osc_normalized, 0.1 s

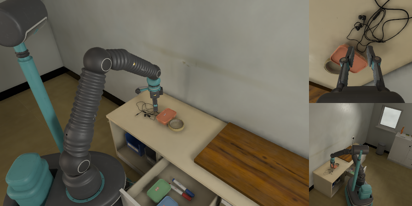R 407 420 471, 0 0 -100, -5 100 0, 30. Camera 399 -596 1282, 0 79 -61, 100 -4 -4

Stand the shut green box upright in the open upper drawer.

[-0.035, 0.017, -0.001, 0.005, 0.003, -0.106, 0.37]
